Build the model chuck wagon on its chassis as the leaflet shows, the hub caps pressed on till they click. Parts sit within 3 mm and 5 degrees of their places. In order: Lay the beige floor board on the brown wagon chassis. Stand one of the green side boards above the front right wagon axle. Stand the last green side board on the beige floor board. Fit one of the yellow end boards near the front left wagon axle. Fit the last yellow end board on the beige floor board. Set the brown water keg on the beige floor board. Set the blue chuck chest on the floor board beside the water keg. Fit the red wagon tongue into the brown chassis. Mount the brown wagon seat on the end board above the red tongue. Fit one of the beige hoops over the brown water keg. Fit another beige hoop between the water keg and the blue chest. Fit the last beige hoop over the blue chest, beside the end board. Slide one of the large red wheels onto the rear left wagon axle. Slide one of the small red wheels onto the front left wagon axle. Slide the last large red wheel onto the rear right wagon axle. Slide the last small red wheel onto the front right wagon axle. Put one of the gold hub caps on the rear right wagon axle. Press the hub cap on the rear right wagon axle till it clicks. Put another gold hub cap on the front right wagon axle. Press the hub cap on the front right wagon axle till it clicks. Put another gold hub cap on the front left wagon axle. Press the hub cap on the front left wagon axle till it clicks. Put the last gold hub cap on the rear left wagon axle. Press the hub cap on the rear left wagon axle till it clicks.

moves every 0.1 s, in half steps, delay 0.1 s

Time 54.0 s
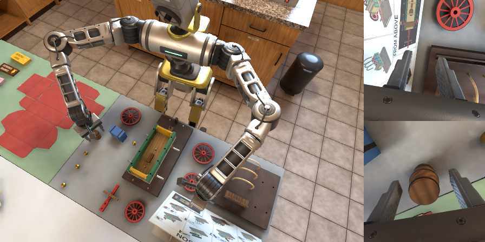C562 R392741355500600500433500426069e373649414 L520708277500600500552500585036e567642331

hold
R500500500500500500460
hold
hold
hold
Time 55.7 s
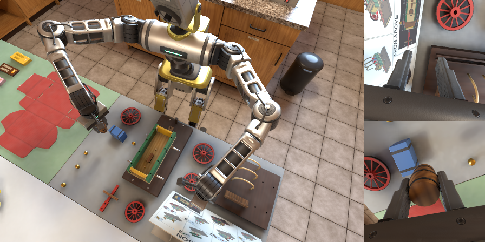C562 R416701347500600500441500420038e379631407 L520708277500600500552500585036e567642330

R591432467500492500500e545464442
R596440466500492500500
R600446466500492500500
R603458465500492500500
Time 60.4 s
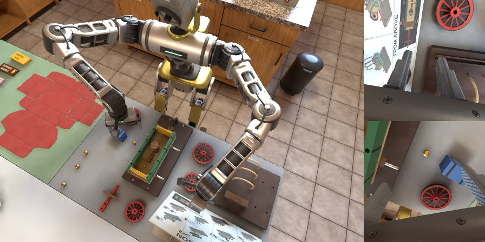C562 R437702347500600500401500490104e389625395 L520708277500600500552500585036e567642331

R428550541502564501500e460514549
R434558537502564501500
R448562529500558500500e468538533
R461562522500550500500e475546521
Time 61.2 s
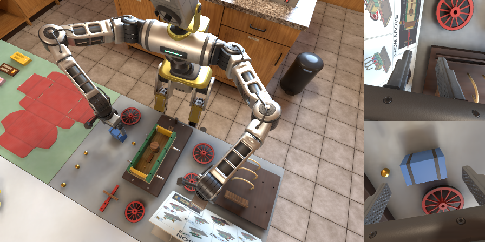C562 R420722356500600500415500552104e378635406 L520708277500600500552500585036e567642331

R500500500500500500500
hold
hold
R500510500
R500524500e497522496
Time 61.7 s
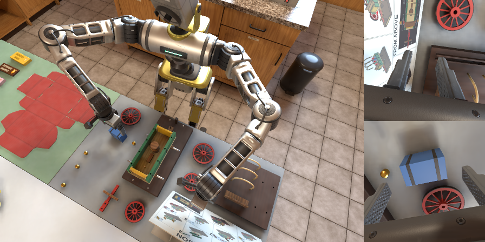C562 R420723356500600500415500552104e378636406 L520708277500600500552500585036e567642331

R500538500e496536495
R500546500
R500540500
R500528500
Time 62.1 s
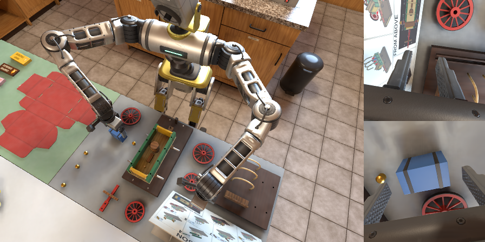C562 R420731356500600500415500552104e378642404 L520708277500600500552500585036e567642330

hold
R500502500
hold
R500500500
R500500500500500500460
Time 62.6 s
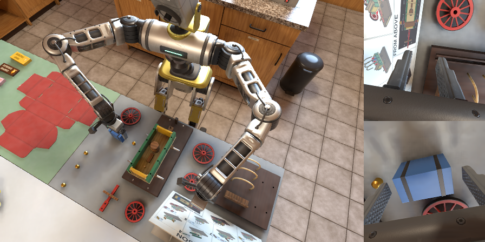C562 R420734356500600500415500552104e378643404 L520708277500600500552500585036e567642330

R500500500500500500460
R500500500500500500477
hold
R500498500
R500490500
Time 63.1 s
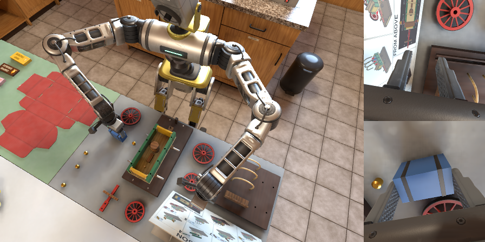C562 R420734356500600500415500552073e378643404 L520708277500600500552500585036e567642330

R498478499500502500500
R495452493500508500500
R491424488500512500500
R485400481500514500500
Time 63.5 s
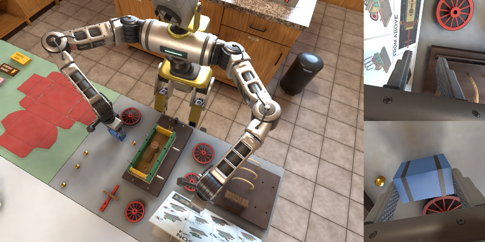C562 R419726355500600500417500556073e377639406 L520708277500600500552500585036e567642330

R481390476502518501500
R479386472502520501500e507450513
R477386471500520500500
R479392472500518500500
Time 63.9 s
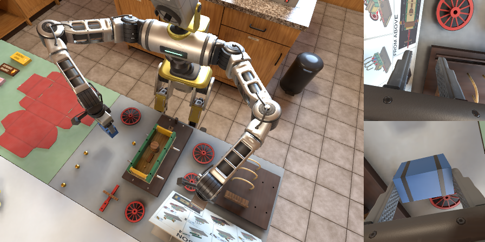C562 R415702350499600500425499567073e378629410 L520708277500600500552500585036e567642331

R479402475500516500500
R484426480500512500500
R490454485500508500500
R495478493
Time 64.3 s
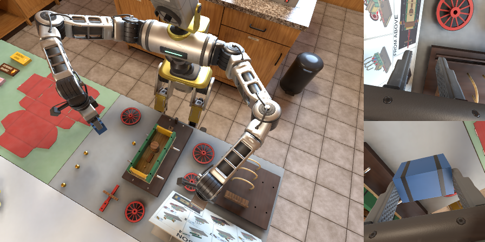C562 R411683345500600500433500574073e380623410 L520708277500600500552500585036e567642331

R498494499500502500500
R500500500
hold
hold
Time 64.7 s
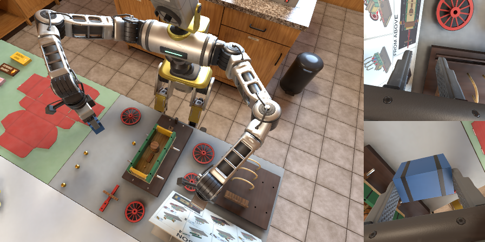C562 R410681344500600500434500575073e380623410 L520708277500600500552500585036e567642331

hold
B500500504
B500500514
B500500528
R503498499 L503500499 B500500543
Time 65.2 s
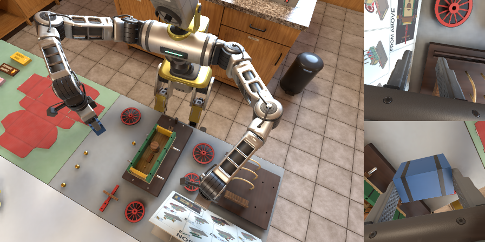C562 R414681341500600500431500572073e381623405 L526708278500600500548500587036e571642334

L504500500 B500500555
R503498499 B500500563
L502500501 B500500569
B500500571
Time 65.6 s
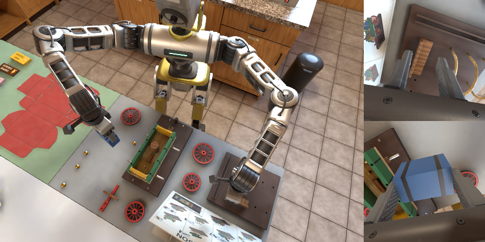C562 R433681326500600500419500558073e389623383 L555708286500600500531500595036e589642349

B500500569
R500500500 B500500564
B500500556
B500500544
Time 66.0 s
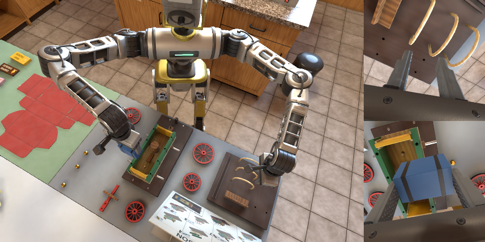C562 R456681315500600500409500541073e401623362 L583708300500600500512500599036e604642368

L498500499 B500500531
B500500517
R497500501 L496500498
hold
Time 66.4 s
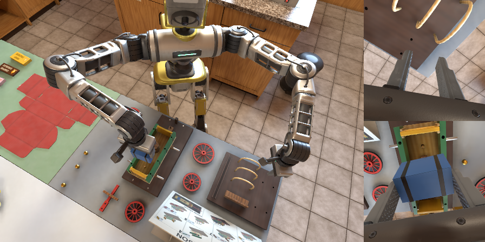C562 R463681312500600500406500535073e406623356 L591708305500600500505500600036e607642375

R497498501
hold
hold
hold
R498514492500504500500
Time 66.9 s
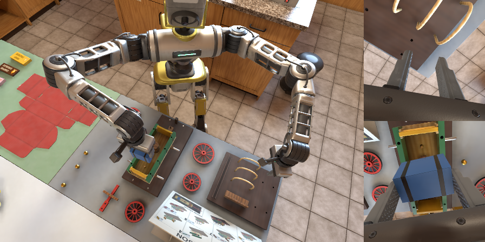C562 R463681313500600500406500535073e405623356 L591708305500600500506500600036e607642374

R495532484500510500500
R494554478500512500500
R494564478500512500500
R496562486500510500500
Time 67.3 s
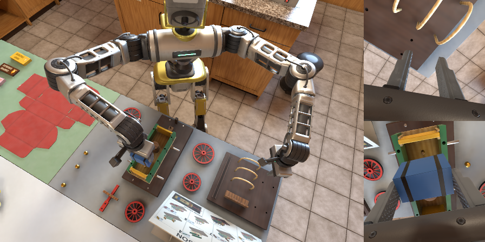C562 R462690309500600500409500542073e406628353 L591708305500600500506500600036e607642374

R498554495
R500538500
R500522500
R500510500
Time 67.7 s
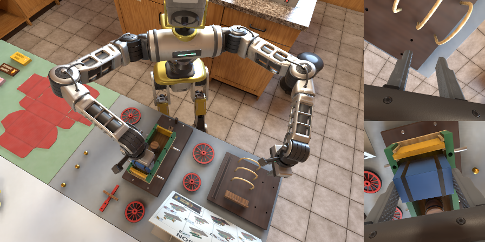C562 R461700308500600500410500545073e407631352 L591708305500600500506500600036e607642374

hold
hold
hold
R500500500
R500504500
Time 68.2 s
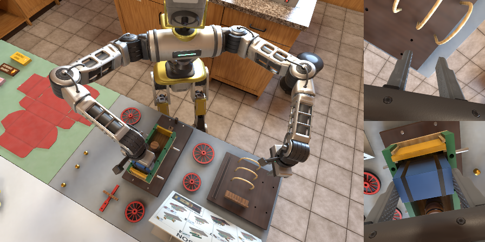C562 R461701308500600500410500544073e407632352 L591708305500600500506500600036e607642374

R500508500501500498500
R499510502
R498508499
R500508500
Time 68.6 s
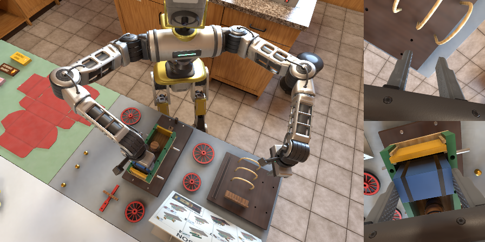C562 R461704308501600501410500545073e406633352 L591708305500600500506500600036e607642374

R500508500
R500510500
R500508500
hold
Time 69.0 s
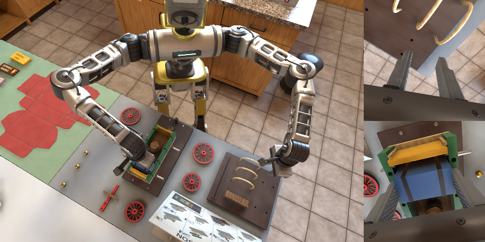C562 R461706308501600501410500544073e406634352 L591708305500600500506500600036e607642374

hold
R502500501500500500513
hold
R500500500
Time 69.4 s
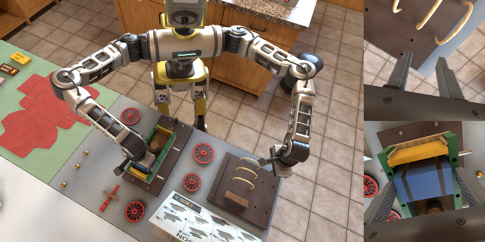C562 R461706308500600501410500544086e406634351 L591708305500600500506500600036e607642374

hold
R500498500
R500490500
R496480498
R487466491497500501500
R471458478495500502500e492480511
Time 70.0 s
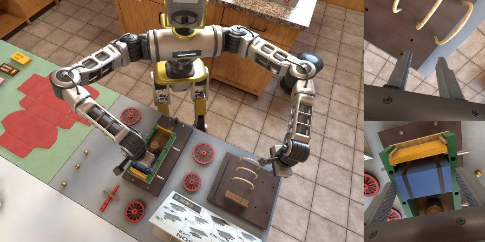C562 R461703307500600500410500544086e406632352 L591708305500600500506500600036e607642374

R447470460494502503500
R426492444493502505460
R414520435493502505500
R411542433491502504500
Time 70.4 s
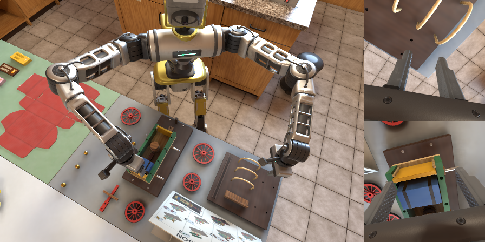C562 R448698297498600495411500545059e403632354 L591708305500600500506500600036e607642374

R411558433490502506500
R416568436490500506500
R423576440490500506500
R429582446488502505500
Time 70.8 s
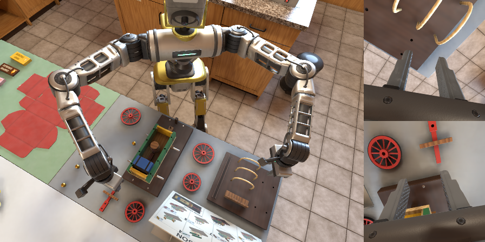C562 R429711283494599489411500546046e403641352 L591708305500600500506500600036e607642374

R444586456489502503500
R461582467491500504500
R479562480
R493538492496500503500
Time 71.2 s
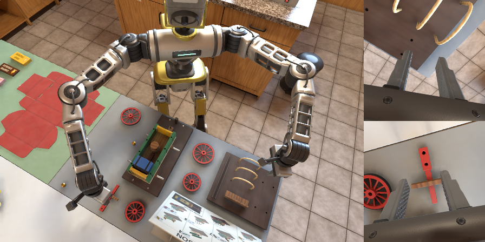C562 R418729274491598483412500547046e407651349 L591708305500600500506500600036e607642374

R499518497
hold
hold
hold
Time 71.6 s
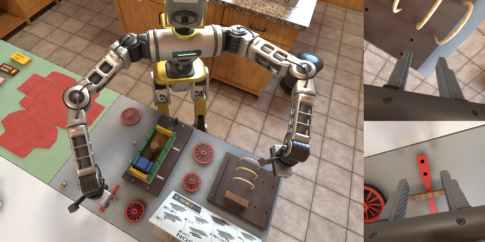C562 R417732274490598482412500547046e407652349 L591708305500600500506500600036e607642374

R500512500
R500526500e510506494
R503540499
R503546499
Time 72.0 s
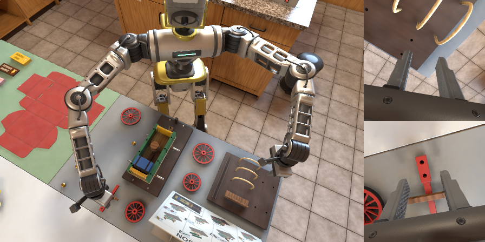C562 R417738273490598481412500547046e409654348 L591708305500600500506500600036e607642374

R500542500
R500530500
R500514500
R500504500
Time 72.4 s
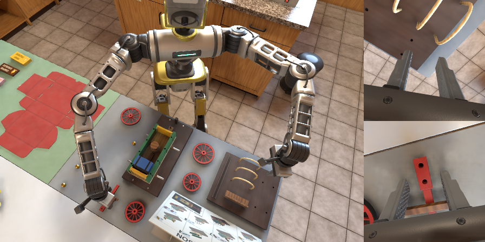C562 R417745274490598482412500547046e411658347 L591708305500600500506500600036e607642374

hold
hold
R500500500500500500462
hold
hold
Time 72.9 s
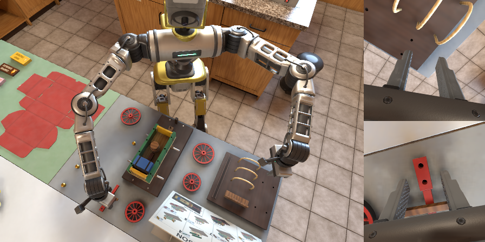C562 R417744274490598482412500547022e412658347 L591708305500600500506500600036e607642374

hold
R500498500
R500490500
R500474500
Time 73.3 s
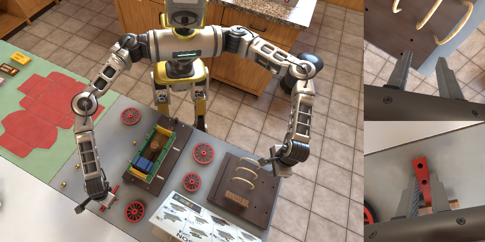C562 R417744274490598481412500547017e411657347 L591708305500600500506500600036e607642374

R501446503
R506420506500498500500
R512398511500496500500
R520386518501494498500
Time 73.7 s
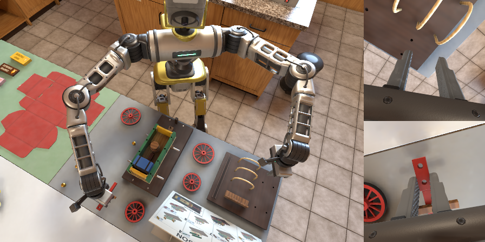C562 R419727275491598481411500546017e405648350 L591708305500600500506500600036e607642374

R528382524503494499500
R537386529502494501500
R548394537500496500500
R555400546500496500500e488448523
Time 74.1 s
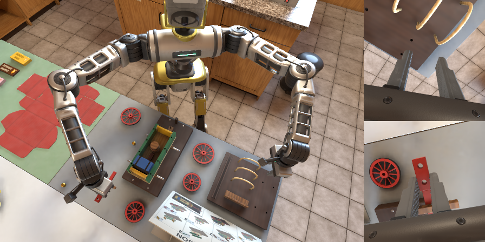C562 R427702281492598480409501542017e400636356 L591708305500600500506500600036e607642374

R563408552503494499500
R571418559503494499500
R577430564
R584438568500496500500
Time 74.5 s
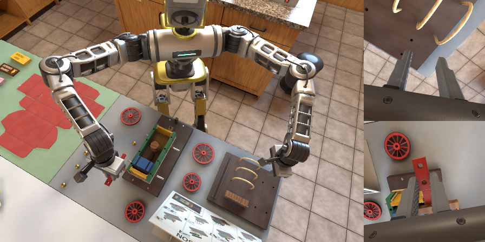C562 R441683294492598480408501538016e399626360 L591708305500600500506500600036e607642374

R588450573502494501500
R591464575503494499500e524464497
R595480577501494498500e532464492
R597494578501494498500
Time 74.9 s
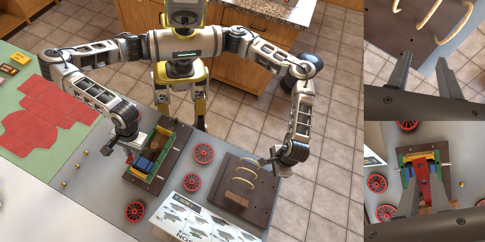C562 R461675311493598480406500534016e403619360 L591708305500600500506500600036e607642374

R593516576
R586538572503496499500
R572560560503494499500
R556572544501494498500
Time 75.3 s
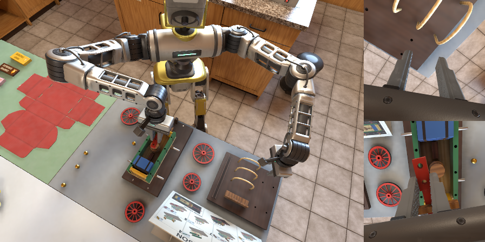C562 R479682326493598480405500531016e414617354 L591708305500600500506500600036e607642374

R533564527
R516546513500498500500e519510485
R506524506e510502494
hold
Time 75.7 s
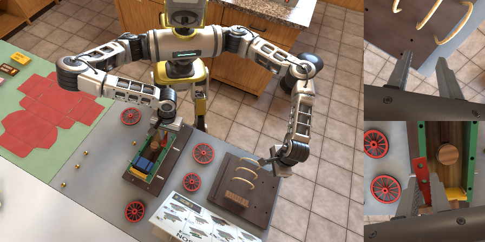C562 R484693330494598480404500529016e419619350 L591708305500600500506500600036e607642374

hold
hold
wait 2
R499498497
hold
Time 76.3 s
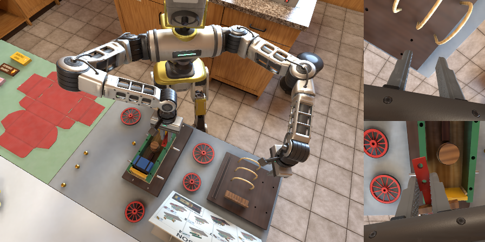C562 R484692330494598480404500529016e419619350 L591708305500600500506500600036e607642374

hold
hold
B500500496
B500500484
B500500468
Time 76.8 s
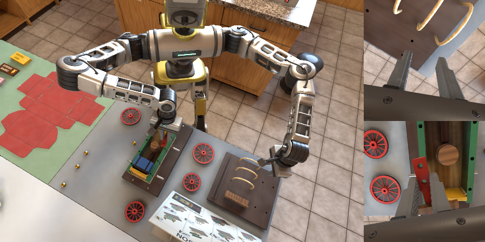C562 R482692331494598480405500531016e417619352 L589708303500600500508500600036e606642372

R497502501 L496500498 B500500453
B500500442
R497500501 B500500435
L498500499 B500500434
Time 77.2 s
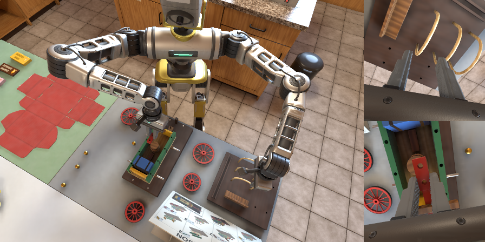C562 R465693335491598481412500547016e404619367 L565708290500600500524500597036e594642355

B500500439
B500500448
B500500460
R503500499 L504500502 B500500476
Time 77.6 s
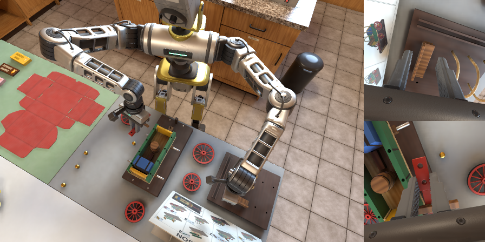C562 R449692342488598483420500560016e395619384 L540708281500600500540500592036e580642340

hold
L504500500
hold
R500500500
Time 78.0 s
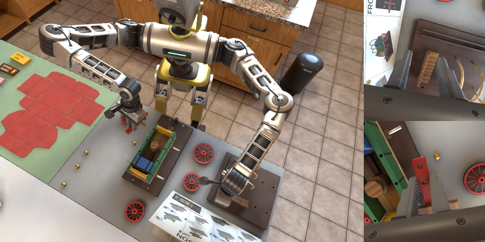C562 R448692343487598483421500562016e394619385 L539708281500600500541500591036e579642340

hold
hold
R502482501
R505460503500498500500
R517432507500496500500
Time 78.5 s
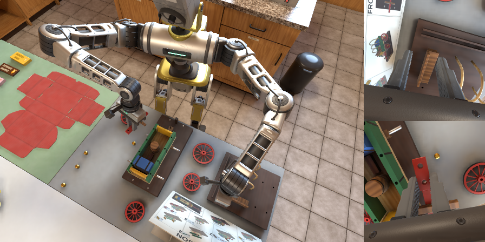C562 R449690343487598483421500561016e394617386 L539708281500600500541500591036e579642340

R532412513500494500500
R554412522500492500500
R572428530500492500500
R586464535502494501500e561458481
